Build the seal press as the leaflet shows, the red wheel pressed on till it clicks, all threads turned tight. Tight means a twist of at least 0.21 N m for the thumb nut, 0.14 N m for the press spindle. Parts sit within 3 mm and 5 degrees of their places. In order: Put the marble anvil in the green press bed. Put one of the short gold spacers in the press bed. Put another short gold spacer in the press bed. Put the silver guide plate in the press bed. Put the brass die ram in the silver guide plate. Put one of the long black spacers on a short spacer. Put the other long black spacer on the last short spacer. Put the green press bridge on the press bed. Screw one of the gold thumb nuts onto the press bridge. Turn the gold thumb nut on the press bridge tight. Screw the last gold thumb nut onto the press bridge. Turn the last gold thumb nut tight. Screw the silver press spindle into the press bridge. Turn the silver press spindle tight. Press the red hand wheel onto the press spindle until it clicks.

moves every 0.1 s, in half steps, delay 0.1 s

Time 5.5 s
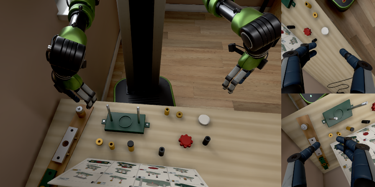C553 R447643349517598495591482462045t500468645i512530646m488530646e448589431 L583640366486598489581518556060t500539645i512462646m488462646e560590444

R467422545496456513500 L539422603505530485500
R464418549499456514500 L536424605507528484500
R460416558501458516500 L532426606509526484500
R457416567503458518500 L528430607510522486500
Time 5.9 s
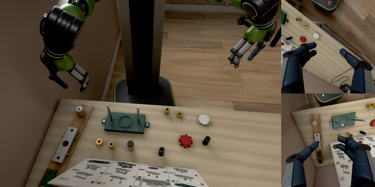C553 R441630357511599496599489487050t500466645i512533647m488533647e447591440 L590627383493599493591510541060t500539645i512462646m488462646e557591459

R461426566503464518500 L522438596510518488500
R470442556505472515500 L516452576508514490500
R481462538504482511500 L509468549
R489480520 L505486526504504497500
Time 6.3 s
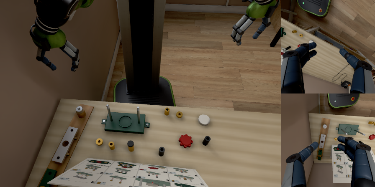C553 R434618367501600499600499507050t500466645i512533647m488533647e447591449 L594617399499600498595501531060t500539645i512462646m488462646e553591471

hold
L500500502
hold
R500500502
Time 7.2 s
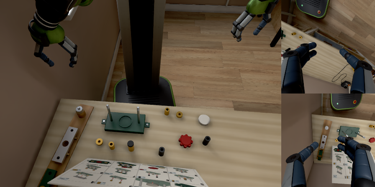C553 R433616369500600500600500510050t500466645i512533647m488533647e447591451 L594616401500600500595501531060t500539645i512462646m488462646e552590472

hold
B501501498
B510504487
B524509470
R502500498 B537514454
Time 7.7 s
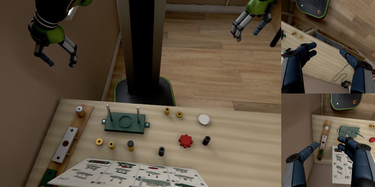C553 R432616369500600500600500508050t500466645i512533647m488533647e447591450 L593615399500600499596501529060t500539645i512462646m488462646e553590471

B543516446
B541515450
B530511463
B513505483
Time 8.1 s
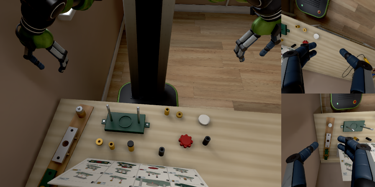C553 R426616362500600501600500494050t500466645i512533647m488533647e451591442 L589616370499600500599501516060t500539645i512462646m488462646e559590447

hold
hold
hold
L502502495
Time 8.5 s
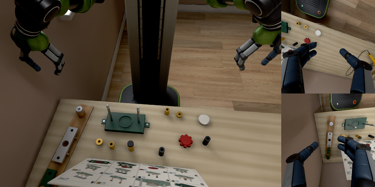C553 R423616363500600500600500491050t500466645i512533647m488533647e452591442 L587615366500600500599500513060t500539645i512462646m488462646e559590444

hold
hold
hold
hold
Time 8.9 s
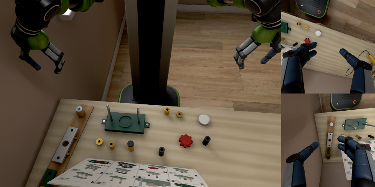C553 R423616362500600501600500491050t500466645i512533647m488533647e451591441 L587616365499600500599501513060t500539645i512462646m488462646e559590443

hold
hold
hold
hold
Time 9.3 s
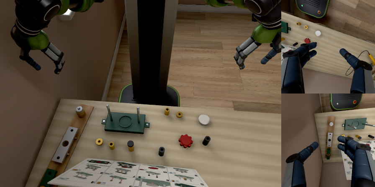C553 R423616363500600500600500491050t500466645i512533647m488533647e451591441 L587616366499600500599501513060t500539645i512462646m488462646e559590443

R501502497 L501504497
R501510502e500510500 L500510500e500510500
R500522504e501524502 L500522504e500524500
R500536506e500540500 L500536506e500540500
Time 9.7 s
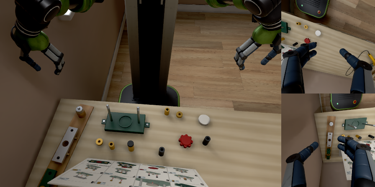C553 R423617362500600501600500491050t500466645i512533647m488533647e451591441 L587616365499600500599501513060t500539645i512462646m488462646e559590443

R500548504e500548500 L500548504e500548500
R501562502e501552502 L501562502e499552503
R500564500e501552502 L500562500e499552503
R500558500e501552502 L501558502e499552503
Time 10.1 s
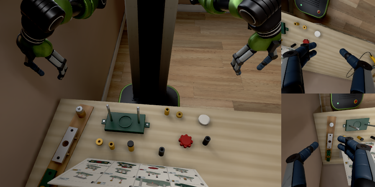C553 R423625363500600500600500491050t500466645i512533647m488533647e451599441 L587624365499600500599501513060t500539645i512462646m488462646e559598443

R501552502e500552500 L501552502e500552500
R501550502e500552500 L501552502e500552500
R501548502e500552500 L499548503e500552500
R499548503e499552498 L499550503e500552500
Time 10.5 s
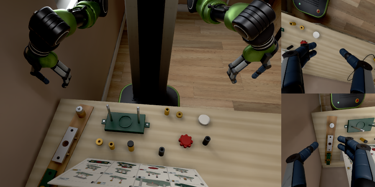C553 R424635362500600501600500491050t500466645i512533647m488533647e451608441 L587634365499600500599501513060t500539645i512462646m488462646e559607444

R499550503e500552500 L501550502e500552500
R499552503e500552500 L501552502e500552500
R501552502e500552500 L501550502e500552500
R501550502e500552500 L501550502e500552500
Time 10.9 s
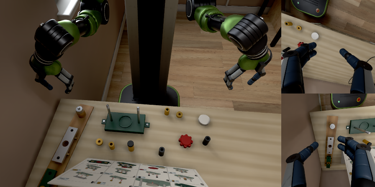C553 R423644363500600500600500491050t500466645i512533647m488533647e451617441 L587643365500600500599501513060t500539645i512462646m488462646e559616444

R501548502e499552498 L501548502e500552500
R501550502e500552500 L501550502e500552500
R501550502e500552500 L499550503e500552500
R501550502e500552500 L499550503e500552500
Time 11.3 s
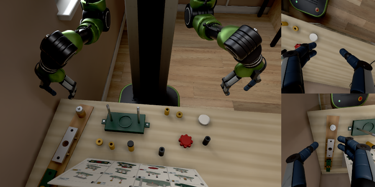C553 R423653363500600500600500491050t500466645i512533647m488533647e451626441 L587652365499600500599501513060t500539645i512462646m488462646e559625444

R501544502e499552498 L499546503e499552498
R499536503e500550494 L501536502e500552496
R499522503e500536496 L501522502e500536496
hold
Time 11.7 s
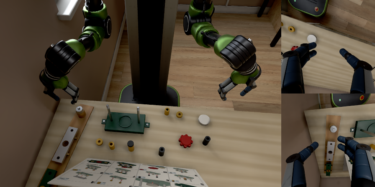C553 R423661362500600500600500491050t500466645i512533647m488533647e451635441 L587660365499600500599501513060t500539645i512462646m488462646e559634443

hold
hold
L486520497500504500500
L469540491500510500500
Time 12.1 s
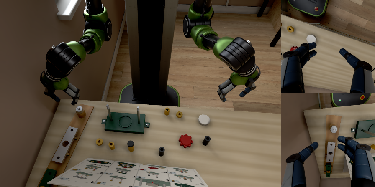C553 R423662363500600500600500491050t500466645i512533647m488533647e451637441 L587661365500600500599501513060t500539645i512462646m488462646e559636443

L449566483500516500500
L436582479500520500500
L428592478500522500500
L425594477500524500500
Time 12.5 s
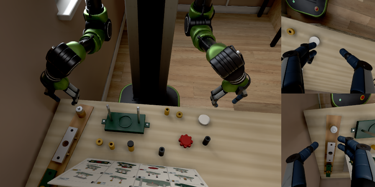C553 R423662363500600500600500491050t500466645i512533647m488533647e451637441 L580671362500600500600500505060t500539645i512462646m488462646e561636445

L433586481500522500500
L444572483498518501500
L466552489
L483534496
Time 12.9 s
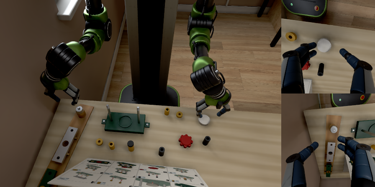C553 R423662363500600500600500491050t500466645i512533647m488533647e451637441 L569686358501600501600499492060t500539645i512462646m488462646e563636444

L496518500
hold
hold
hold
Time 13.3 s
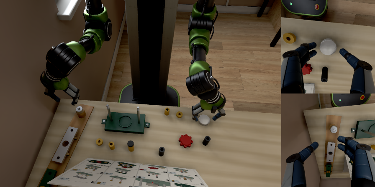C553 R423662363500600500600500491050t500466645i512533647m488533647e451637441 L566691357500600500600500490060t500539645i512462646m488462646e564636444

hold
hold
hold
L502498499
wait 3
L501508502
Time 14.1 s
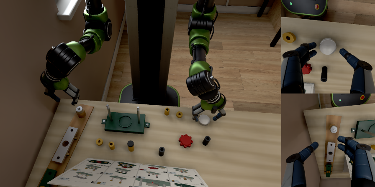C553 R423662363500600500600500491050t500466645i512533647m488533647e451637441 L567690357500600500600500490060t500539645i512462646m488462646e564636444

L501514502
L501520504
L501518502
L499512503
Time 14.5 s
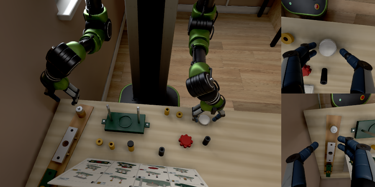C553 R423662363500600500600500491050t500466645i512533647m488533647e451637441 L567693357500600500600500490060t500539645i512462646m488462646e564636444

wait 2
L501500502
hold
Lt500496500i500504500m500504500
L501502502t500495500i500505500m500505500
L500502504
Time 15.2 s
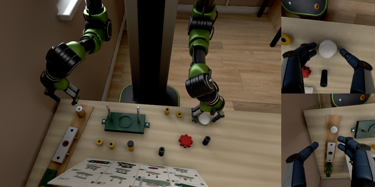C553 R423662363500600500600500491050t500466645i512533647m488533647e451637441 L567694357500600500600500490059t500539645i512462646m488462646e564636444

L500502504t500495500i500505500m500505500
Lt500495500i500505500m500505500
Lt500495500i500505500m500505500
Lt500495500i500505500m500505500
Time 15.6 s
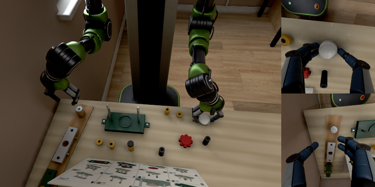C553 R423662363500600500600500491050t500466645i512533647m488533647e451637441 L566694358500600500600500490047t500533645i512468647m488468647e564636444

Lt500500501i500505500m500505500
R501496502500498500500 L501494502t500498500i500502500m500502500
R501484502500492500500 L501472502t500491498i500506499m500506499
R501470502500482500500 L500442500500502500500t500483495i500509497m500510497
